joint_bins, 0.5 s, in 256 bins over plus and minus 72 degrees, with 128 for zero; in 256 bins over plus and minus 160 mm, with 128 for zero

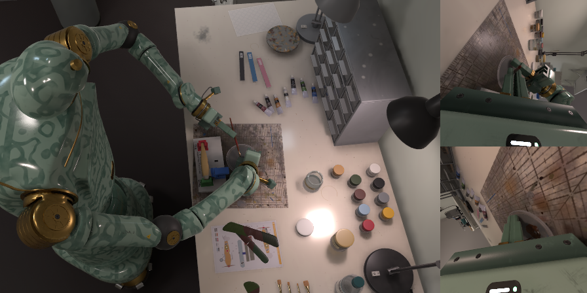R joints 58 2 -58 49 86 -50 -123, 612 79 17, 27 69 -67, -24 -63 -74, 0. L joints 36 48 -60 109 11 -31 124, 538 146 64, 75 -48 -45, 13 -56 82, 4. Torso joints 286. Base. Camera 422 -522 1354, 5 43 -90, 100 -6 3

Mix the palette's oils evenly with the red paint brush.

128 128 128 128 128 128 129 0 134 125 126 121 134 131 122 0 128 128 128 128
